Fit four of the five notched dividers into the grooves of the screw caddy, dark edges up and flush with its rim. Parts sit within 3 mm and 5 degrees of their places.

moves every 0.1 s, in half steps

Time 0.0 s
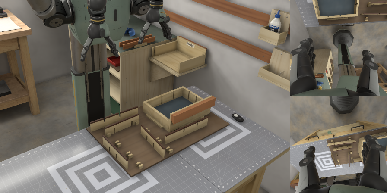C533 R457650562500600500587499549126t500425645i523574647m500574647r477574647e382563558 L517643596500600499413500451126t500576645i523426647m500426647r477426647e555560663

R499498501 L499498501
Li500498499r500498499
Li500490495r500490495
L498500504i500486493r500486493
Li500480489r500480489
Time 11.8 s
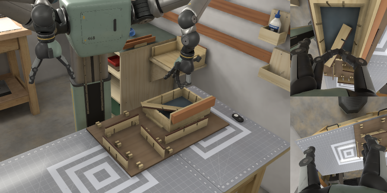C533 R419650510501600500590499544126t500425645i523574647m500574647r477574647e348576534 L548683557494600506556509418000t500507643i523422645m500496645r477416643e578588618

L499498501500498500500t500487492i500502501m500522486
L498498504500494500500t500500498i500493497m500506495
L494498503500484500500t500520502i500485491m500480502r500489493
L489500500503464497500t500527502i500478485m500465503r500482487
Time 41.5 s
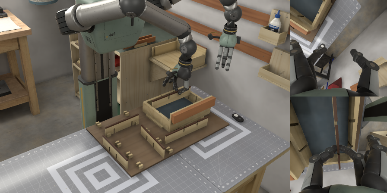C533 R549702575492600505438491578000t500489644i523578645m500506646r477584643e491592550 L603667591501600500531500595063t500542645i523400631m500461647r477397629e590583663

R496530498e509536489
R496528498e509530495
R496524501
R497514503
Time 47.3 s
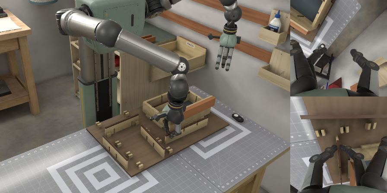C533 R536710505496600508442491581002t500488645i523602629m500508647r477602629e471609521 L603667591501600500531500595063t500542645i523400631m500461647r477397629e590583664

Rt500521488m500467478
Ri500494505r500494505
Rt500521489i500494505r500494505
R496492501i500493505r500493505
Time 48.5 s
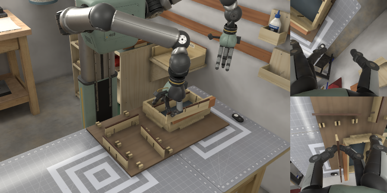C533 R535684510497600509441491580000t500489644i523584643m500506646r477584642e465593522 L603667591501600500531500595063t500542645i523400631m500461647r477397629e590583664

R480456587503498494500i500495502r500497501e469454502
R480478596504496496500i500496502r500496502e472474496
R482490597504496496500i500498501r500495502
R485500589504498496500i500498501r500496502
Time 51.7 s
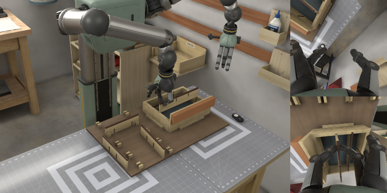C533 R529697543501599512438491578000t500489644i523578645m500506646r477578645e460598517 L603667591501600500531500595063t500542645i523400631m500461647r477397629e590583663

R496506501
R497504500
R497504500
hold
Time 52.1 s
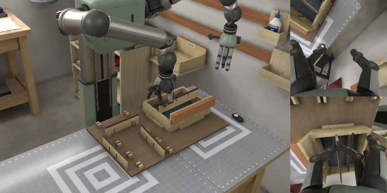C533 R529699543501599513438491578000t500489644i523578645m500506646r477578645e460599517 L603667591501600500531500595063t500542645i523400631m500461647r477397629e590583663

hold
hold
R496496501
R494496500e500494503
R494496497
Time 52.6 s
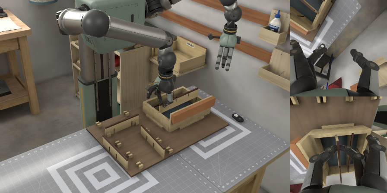C533 R529699543502599512438491578000t500489644i523578645m500506646r477578645e460599517 L603667591501600500531500595063t500542645i523400631m500461647r477397629e590583663

R496498498
R497500500
R496504501
R496504501
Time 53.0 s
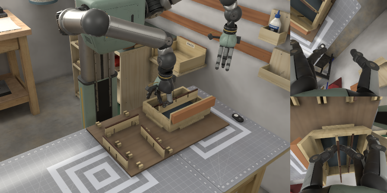C533 R529699543501599512438491578000t500489644i523578645m500506646r477578645e460598517 L603667591501600500531500595063t500542645i523400631m500461647r477397629e590584663

R496504501
R497504500
hold
Rt500520490m500467478r500499500
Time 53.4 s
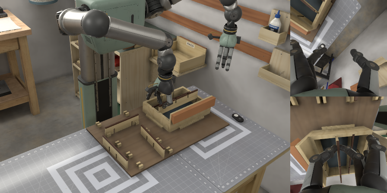C533 R529700543501599513438491578000t500489644i523578645m500506646r477578645e460599517 L603667591501600500531500595063t500542645i523400631m500461647r477397629e590584663

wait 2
R497500500
R499504501
R499510501501502501500
R499514501
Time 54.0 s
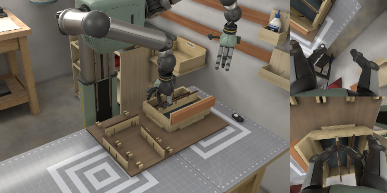C533 R529701543501599513439490579000t500489644i523578645m500506646r477577645e461600517 L603667591501600500531500595063t500542645i523400631m500461647r477397629e590584663

R497518500501500501500
R497524500
R497526500
R496522501
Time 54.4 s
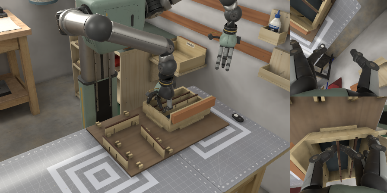C533 R530707543500599513439489579000t500489644i523578645m500506646r477577645e462603517 L603667591501600500531500595063t500542645i523400631m500461647r477397629e590584663

R496514501
R496510501
R496510501
hold
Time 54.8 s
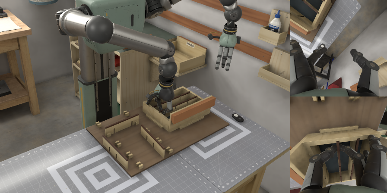C533 R530708543499599514439488578000t500489644i523580644m500506646r477577645e463605517 L603667591501600500531500595063t500542645i523400631m500461647r477397629e590583663

hold
R494506503
hold
R494508503
R494510503
R494512503
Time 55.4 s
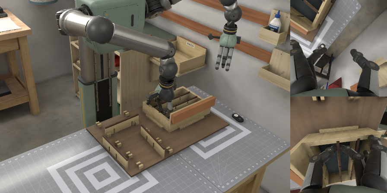C533 R530708543498599515439487578000t500489644i523581644m500506646r477577645e464605517 L603667591501600500531500595063t500542645i523400631m500461647r477397629e590584663

R494512503
hold
hold
R494512503t500514494i500497501m500475486
Rt500504499i500499500m500492497
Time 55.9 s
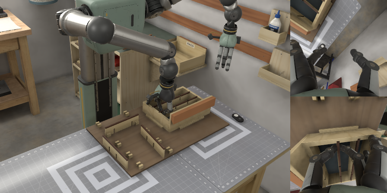C533 R530709543498599515439487578000t500489644i523582643m500507646r477577645e464605517 L603667591501600500531500595063t500542645i523400631m500461647r477397629e590584663

R494512503t500499500i500500501m500501500
Ri500499501
Rt500499499
Ri500496502m500500499
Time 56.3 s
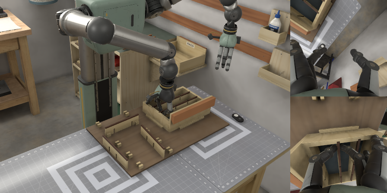C533 R530709543498599515439487578004t500488644i523586641m500509647r477577645e464606517 L603667591501600500531500595063t500542645i523400631m500461647r477397629e590584663

Rt500497500i500495503m500502500
Rt500493500i500502499m500507499r500509495
Rt500493501i500505497m500508500r500517491
Rt500498501i500506496m500503500r500517491
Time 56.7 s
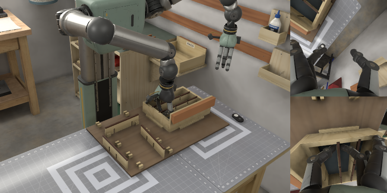C533 R530710543498599515439487578014t500483644i523590639m500514646r477585641e464606517 L603667591501600500531500595063t500542645i523400631m500461647r477397629e590584663

R493496501t500497501i500508495m500503501r500514491
R494482500497500497500t500495500i500509493m500505500r500508493
R496456498499498499500t500494500i500511491m500506500
R496430493499494499500t500496500i500505495m500505500r500504496
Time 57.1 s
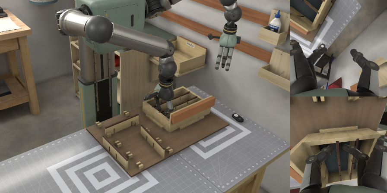C533 R529706543499599514439489578023t500478645i523599632m500519646r477597634e462603517 L603667591501600500531500595063t500542645i523400631m500461647r477397629e590584664

R491430478499478499500r500507494e488448511
R483450461499458501500i500501499
R478474441497440503500r500504496
R475490424496426501500
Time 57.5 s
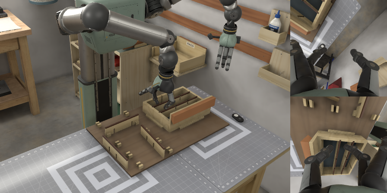C533 R526695535495599511419490557027t500477645i523603628m500522647r477603629e460593519 L603667591501600500531500595063t500542645i523400631m500461647r477397629e590583663

R471498417494418500500
R470498416494414500500
R470502416494412500500e494498497
R469510417494412500500e484524480
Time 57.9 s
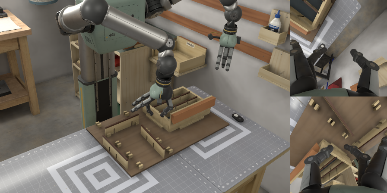C533 R521695516491600502400491498027t500477645i523603629m500522647r477602629e459589520 L603667591501600500531500595063t500542645i523400631m500461647r477397629e590583663

R470528424496422498500e482538473
R475544436496434498500e484544474
R482544454496454498500e492540480
R488530478499474499500e496530487
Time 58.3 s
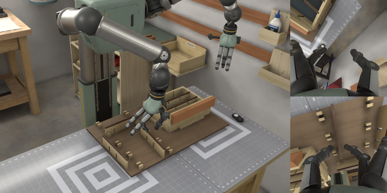C533 R516703501492600495413491451027t500477645i523603629m500522647r477602629e454597515 L603667591501600500531500595063t500542645i523400631m500461647r477397629e590583664

R493512493499490499500e500516494
hold
hold
R499498501500500500500
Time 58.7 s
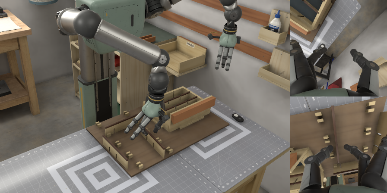C533 R515705500493600494415491448027t500477645i523603629m500522647r477602629e454599514 L603667591501600500531500595063t500542645i523400631m500461647r477397629e590584664

hold
hold
Rt500501500
R501498499501498501500t500504500m500496500
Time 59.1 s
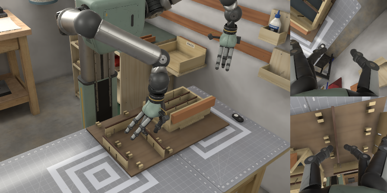C533 R516705500493600495415491448027t500477645i523603629m500522647r477602629e454599514 L603667591501600500531500595063t500542645i523400631m500461647r477397629e590584664

R506498497t500505500m500495500
R503508497t500505500m500495500
R499520499t500505500m500495500
R497526500t500505500m500495500
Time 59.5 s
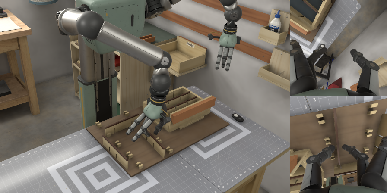C533 R517707500492600495416491447017t500482645i523603629m500516647r477602629e456600515 L603667591501600500531500595063t500542645i523400631m500461647r477397629e590584664

R497524500t500505500m500495500
R497514500t500505500m500495500
Rt500505500m500495500
R497500503t500505500m500495500
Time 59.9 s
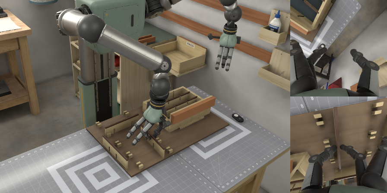C533 R517710499492600495416491447006t500487645i523603629m500511647r477602629e457603514 L603667591501600500531500595063t500542645i523400631m500461647r477397629e590584664

R497500503t500505500m500494500
Rt500504498i500499501m500493497
Rt500512494i500496504m500480489r500497503
Rt500519489i500494505m500470481r500495505
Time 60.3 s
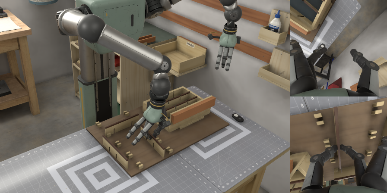C533 R517710500492600495416491447001t500489645i523602630m500508647r477602630e457603514 L603667591501600500531500595063t500542645i523400631m500461647r477397629e590584664

R497500500t500522488i500493506m500468479r500494505
R497498500t500522488i500492506m500468479r500494505
R496488501i500494504r500494505
R497476503i500495503r500493505
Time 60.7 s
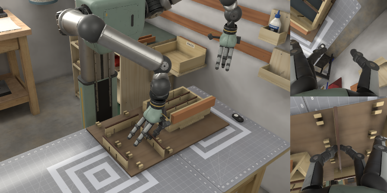C533 R517710500492600495416491447000t500491644i523592638m500508646r477595635e456602514 L603667591501600500531500595063t500542645i523400631m500461647r477397629e590584664

R501456507i500494504r500493505
R505436517i500493504
R514424541500498500500r500496503
R526420569500496500500
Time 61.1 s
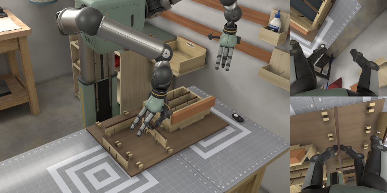C533 R519697504493600495416491446000t500491644i523584642m500508646r477589640e456595516 L603667591501600500531500595063t500542645i523400631m500461647r477397629e590584664

R537424594500496500500i500496502r500499500
R545428612500496500500e541456544
R547448617500494500500e552454558
R549468622500494500500i500497501r500504498e559468560
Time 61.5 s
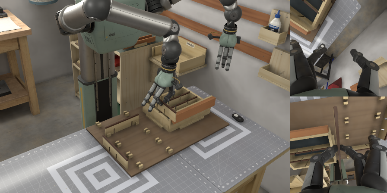C533 R529683527493600494418491443000t500491644i523581644m500508646r477583643e463585526 L603667591501600500531500595063t500542645i523400631m500461647r477397629e590583663

R546486619499494499500
R546496616499494499500
R538504599500496500500
R532508580501496499500
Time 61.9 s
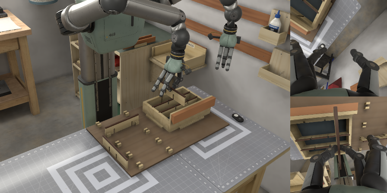C533 R539682551493600493421490440000t500491644i523578645m500508646r477586642e476584537 L603667591501600500531500595063t500542645i523400631m500461647r477397629e590583663

R518522551
R506536524
R498542507
R497540503
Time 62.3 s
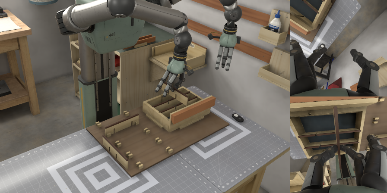C533 R542689559494600493421491439000t500491644i523579645m500508646r477586642e481588539 L603667591501600500531500595063t500542645i523400631m500461647r477397629e590583663

R497528500
R497514500
R496504501
hold
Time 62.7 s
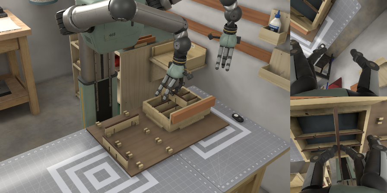C533 R542693559494600493421491439000t500491644i523579645m500508646r477586642e482591539 L603667591501600500531500595063t500542645i523400631m500461647r477397629e590583663

hold
hold
R497500500
R497504500
R497508500
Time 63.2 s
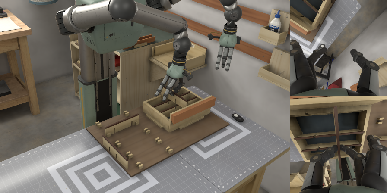C533 R542694559494600494421491439000t500491644i523579645m500508646r477586642e482591538 L603667591501600500531500595063t500542645i523400631m500461647r477397629e590583663

R496508498
R496508498
R497506500
R496506501
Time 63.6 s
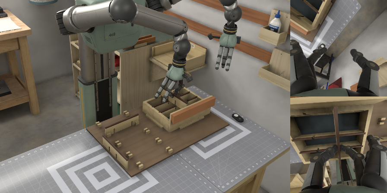C533 R542696558494600494421491439000t500491644i523579645m500508646r477586642e483593538 L603667591501600500531500595063t500542645i523400631m500461647r477397629e590583663

R496506501
R496506501
R497506500
R497508500
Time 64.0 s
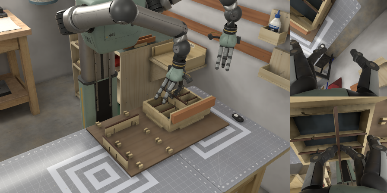C533 R542698558494600494421491439000t500491644i523579645m500508646r477586642e483594538 L603667591501600500531500595063t500542645i523400631m500461647r477397629e590583663

R497508500
hold
hold
R496498501
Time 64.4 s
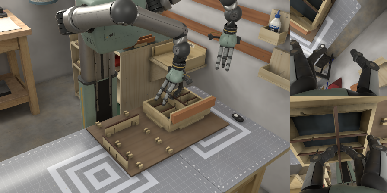C533 R542699558494600494421491439000t500491644i523579645m500508646r477586642e483594538 L603667591501600500531500595063t500542645i523400631m500461647r477397629e590583663

hold
hold
R497502500
R496506501499500501500
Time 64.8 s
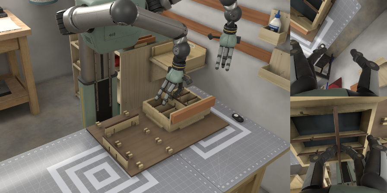C533 R542700558494600493421491439000t500491644i523579645m500508646r477586642e483595538 L603667591501600500531500595063t500542645i523400631m500461647r477397629e590583663

R497512503
R497518503
R497526500
R497530500499500501500
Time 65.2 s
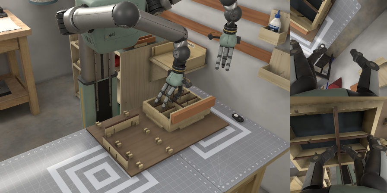C533 R542705559493599493421490439000t500491644i523579645m500508646r477586642e485597538 L603667591501600500531500595063t500542645i523400631m500461647r477397629e590583663

R497528500
R496522501500500500500
R496514501
R496506501
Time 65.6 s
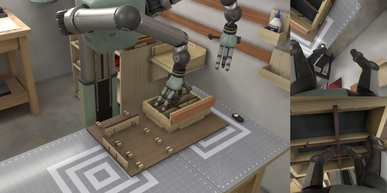C533 R542709559492599492421489439000t500491644i523580644m500508646r477586642e487601539 L603667591501600500531500595063t500542645i523400631m500461647r477397629e590583663

R496504501
hold
hold
hold
R496502501
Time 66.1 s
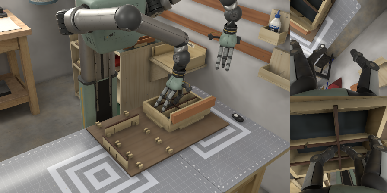C533 R542709559492599492421488439000t500491644i523581644m500508646r477586642e487601539 L603667591501600500531500595063t500542645i523400631m500461647r477397629e590583663

R496504501
hold
R494506500
hold
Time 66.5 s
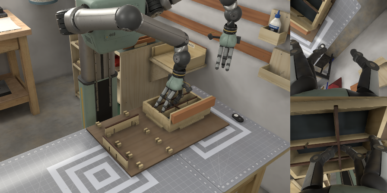C533 R542709559492599491422488439000t500491644i523582643m500508646r477586642e488601540 L603667591501600500531500595063t500542645i523400631m500461647r477397629e590583663

hold
R494506500t500517492m500473484
Rt500507497i500499501m500489495r500501500
Rt500499500i500499500m500500501
Ri500499500m500501500
Rt500499500i500499500r500500501
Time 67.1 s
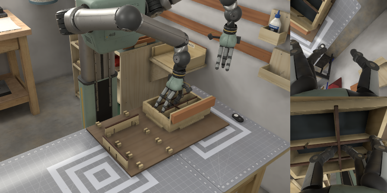C533 R543710558492599492422489439003t500489644i523583642m500510647r477587641e487601540 L603667591501600500531500595063t500542645i523400631m500461647r477397629e590583663

Rt500499500i500499501m500500499r500498501
R493504501t500497500i500500501m500502499r500501500
Rt500493500i500505497m500506499r500506496
Rt500493500i500509495r500510494
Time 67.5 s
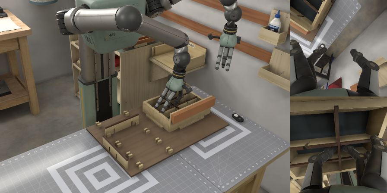C533 R543710558492599492422489439011t500485645i523586641m500513646r477587641e487601539 L603667591501600500531500595063t500542645i523400631m500461647r477397629e590583663

Rt500496500i500512493m500504500r500513490
R494496503t500498500i500513491r500508494
R496486501t500496500i500514488m500505500
R496470498500502500500t500494500i500507494m500506500r500507494
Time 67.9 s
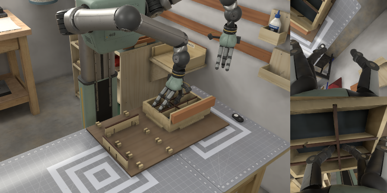C533 R542709559492599492421489439019t500481645i523602629m500518646r477597634e487601539 L603667591501600500531500595063t500542645i523400631m500461647r477397629e590583663

R495448494500506500500i500502498
R486442485501518499500
R468456467501540499500
R452474449501562501500r500501499e455494455
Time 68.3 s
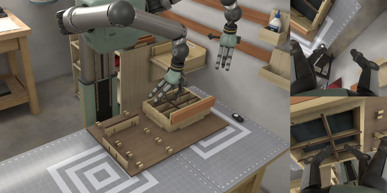C533 R538699554491599495410490458027t500477645i523602629m500522646r477602629e481596535 L603667591501600499531500595063t500542645i523400631m500461647r477397629e590583663

R440490430501580501500e445502445
R433498420500592500500e434500441
R429500419500596500500e424504440
R427498420500596500500e418516440
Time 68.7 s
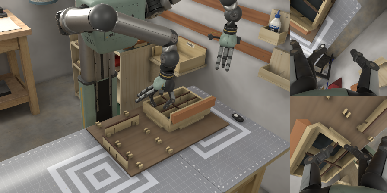C533 R524698536490599502404490524027t500477645i523602629m500522646r477602629e466595522 L603667591501600500531500595063t500542645i523400631m500461647r477397629e590583663

R427498420500596500500e413522442
R429500419500598500500e411524449
R429500419501598501500e413508463
R429500419501596501500e413504472
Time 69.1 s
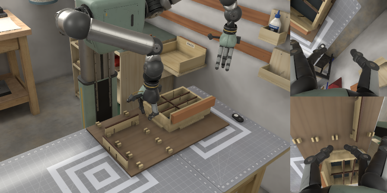C533 R509698519494599510446489583027t500477645i523602629m500522646r477602629e446599511 L603667591501600500531500595063t500542645i523400631m500461647r477397629e590583664

R429498419500598500500e409514473
R429498421499596501500e410522477
R427500420499598501500e413524483
R429502421499596501500e418524489
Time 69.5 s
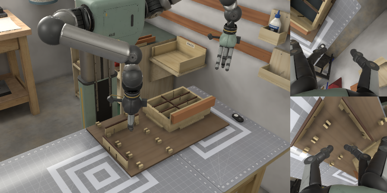C533 R494698501502599511516489598027t500477645i523602629m500522646r477602629e425603506 L603667591501600500531500595063t500542645i523400631m500461647r477397629e590584664

R430504420499596501500e425524494
R436512426499590501500e436526497
R445524439499578501500e452528499
R456528453499560501500e469524499
